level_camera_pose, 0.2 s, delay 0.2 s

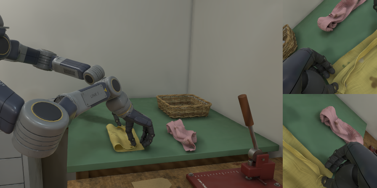R -5 361 870, 0 100 8, 90 -4 44, 18, tips 15 31 124, 21 63 125, 4 63 126, -13 61 122, -28 63 109. L -68 361 1063, 4 100 -6, -100 4 -7, 18, tips 15 -30 124, 21 -64 126, 4 -62 125, -13 -63 122, -28 -63 109. Base. Camera 385, 0 21 98, 100 -2 0
R499590468500600508590496544018t500500500i500500500m500500500r500500500l500500500 L483590516504600494400504493018t500500500i500500500m500500500r500500500l500500500 B500500500

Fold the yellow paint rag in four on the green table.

R499588467500600508590496544024t500496500i500502500m500502499r500504500l501505500 L484588516504600493400504493021t499502500i500499500m500497500r500498500l500497500
